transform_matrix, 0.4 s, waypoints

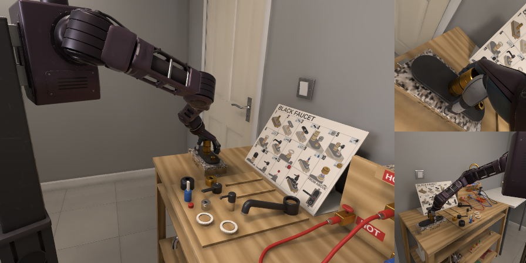R 566 -36 61, 0 1 -100, 93 -36 -1, 73, tips 12 -3 105, 18 82 105, 3 82 105, -11 82 102, -24 82 89. Base. Camera -127 -720 474, 64 70 -31, 74 -67 3
matrix: 0.360 0.933 -0.005 0.566 0.933 -0.360 0.011 -0.036 0.009 -0.009 -1.000 0.061; gripper: 0.073; thumb: 0.012 -0.003 0.105; index: 0.018 0.082 0.105; middle: 0.003 0.082 0.105; ring: -0.011 0.082 0.102; little: -0.024 0.082 0.089
base: 0.000 0.000 0.000

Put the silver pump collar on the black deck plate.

matrix: 0.360 0.933 -0.005 0.559 0.933 -0.360 0.012 -0.043 0.009 -0.009 -1.000 0.105; thumb: 0.013 -0.003 0.105; little: -0.023 0.082 0.088
base: 0.000 0.000 0.001
